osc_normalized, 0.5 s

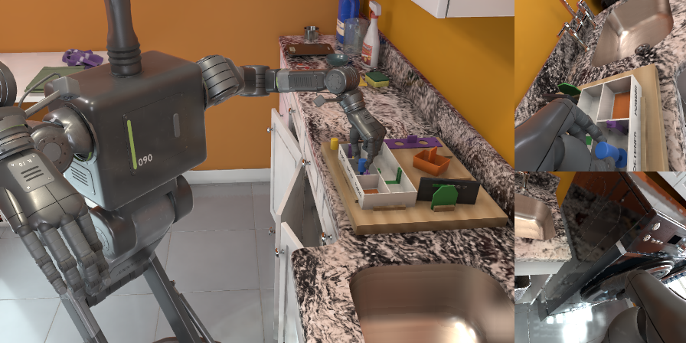R 349 -361 1265, 0 0 -100, 100 0 0, 96, tips 15 -12 123, 21 106 124, 4 106 125, -13 107 122, -28 104 102. L 294 485 1004, 4 0 -100, -97 22 -4, 8, tips 15 -29 124, 16 -60 126, 6 -45 63, -10 -43 56, -22 -41 51. Base. Camera 819 -566 1663, -55 65 -52, 76 65 0

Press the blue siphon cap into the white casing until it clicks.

[0.000, 0.000, 0.000, 0.000, 0.000, 0.000, -1.00, 0.000, 0.000, 0.000, 0.000, 0.000, 0.000, 0.000, 0.000, 0.000, 0.000, 0.000, 0.000, 0.000, 0.000, 0.000, 0.000, -0.002, -0.025, 0.000, 0.000, 0.000, 1.00, 0.000, 0.000, 0.000, 0.000, 0.000, 0.000, 0.000, 0.000, 0.000, 0.000, 0.000, 0.000, 0.000, 0.000, 0.000, 0.000, 0.000, 0.000]
